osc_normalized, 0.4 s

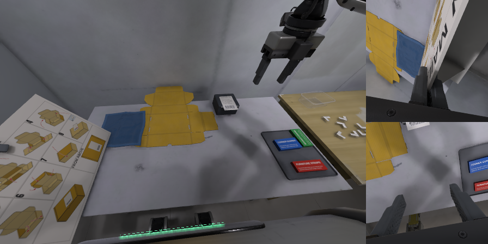R 438 -310 333, 0 0 -100, -1 -100 0, 70. L 316 475 240, 31 -48 -82, 2 87 -50, 3. Base. Head -5 50. Camera 116 -7 543, 63 -6 -77, -9 -100 0

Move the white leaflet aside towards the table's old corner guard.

[0.050, 0.089, -0.124, -0.001, -0.015, -0.014, -0.27, -0.001, -0.005, -0.008, 0.007, -0.004, 0.000, 0.57, 0.000, 0.000, 0.000, 0.000, 0.000]
